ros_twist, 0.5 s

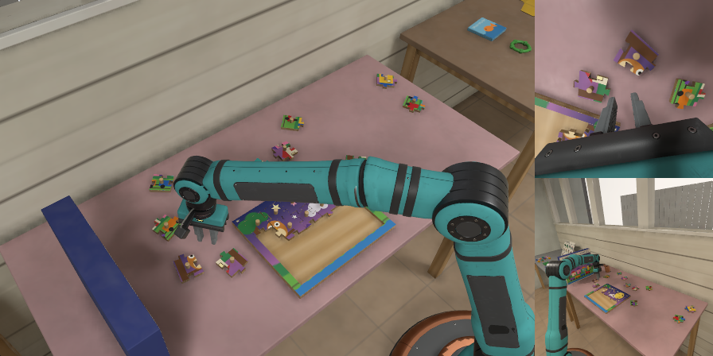R 645 520 69, 0 -1 -100, 70 72 -1, 25. Camera -29 746 1099, 56 -33 -76, -51 -86 0

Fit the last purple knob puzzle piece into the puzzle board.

twist: {linear: {x: 0.010, y: 0.044, z: -0.033}, angular: {x: 0.01, y: 0.01, z: 0.01}}
gripper: {position: 0.025}
